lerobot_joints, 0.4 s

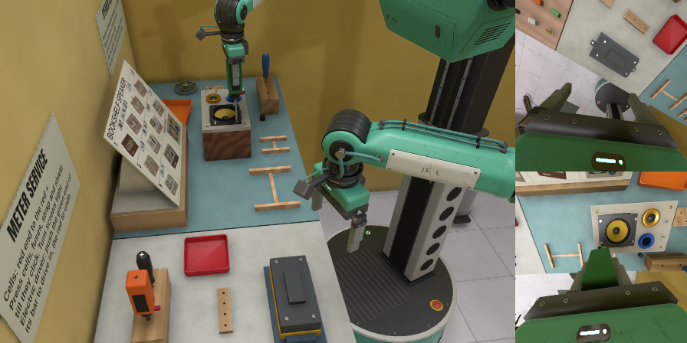R joints 20 64 -35 117 63 -90 -128, 451 -384 302, 0 1 -100, -23 -97 -1, 42. L joints 54 52 -64 105 68 -92 48, 550 290 334, 0 0 -100, 0 -100 0, 110. Torso joints 929. Base. Camera 938 737 963, -34 -68 -65, -89 46 -1
{"right_j1.pos": 19.5, "right_j2.pos": 64.0, "right_j3.pos": -34.6, "right_j4.pos": 117.0, "right_j5.pos": 62.6, "right_j6.pos": -89.6, "right_j7.pos": -127.7, "right_grip.pos": 38, "left_j1.pos": 53.6, "left_j2.pos": 51.9, "left_j3.pos": -64.3, "left_j4.pos": 105.4, "left_j5.pos": 68.1, "left_j6.pos": -91.5, "left_j7.pos": 48.2, "left_grip.pos": 100, "t1.pos": 929.2, "forward.pos": 0.0, "left.pos": 0.0, "turn_left.pos": 0.0}

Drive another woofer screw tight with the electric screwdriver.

{"right_j1.pos": 20.4, "right_j2.pos": 64.4, "right_j3.pos": -34.2, "right_j4.pos": 117.6, "right_j5.pos": 63.6, "right_j6.pos": -90.6, "right_j7.pos": -127.5, "right_grip.pos": 29, "left_j1.pos": 53.5, "left_j2.pos": 51.9, "left_j3.pos": -64.3, "left_j4.pos": 105.3, "left_j5.pos": 68.1, "left_j6.pos": -91.4, "left_j7.pos": 48.1, "left_grip.pos": 100, "t1.pos": 929.5, "forward.pos": -0.2, "left.pos": 0.2, "turn_left.pos": 0.0}
